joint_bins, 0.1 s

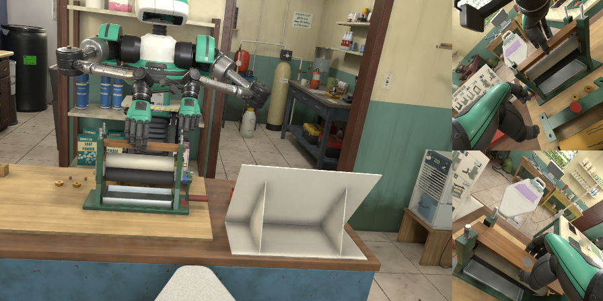R joints 81 21 -86 84 47 -73 67, 575 -1 230, 1 0 -100, 100 2 1, 34, tips 15 24 124, 21 73 125, 4 73 125, -13 74 121, -27 70 110. L joints 51 53 -60 131 36 -88 67, 416 129 224, 1 0 -100, -100 0 -1, 56, tips 15 -12 124, 24 -82 125, 6 -83 125, -10 -40 66, -21 -39 60. Torso joints 427. Base. Camera 1789 88 630, -94 14 -31, 11 99 12

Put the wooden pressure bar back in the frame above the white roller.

128 128 128 128 128 128 128 52 127 124 130 128 133 130 128 128 128 128 128 128 128 128 128 128 128 128 128 128 128 128 149 128 128 128 128 128 128 128 128 128 128 128 128 128 128 128 128 128 128 128
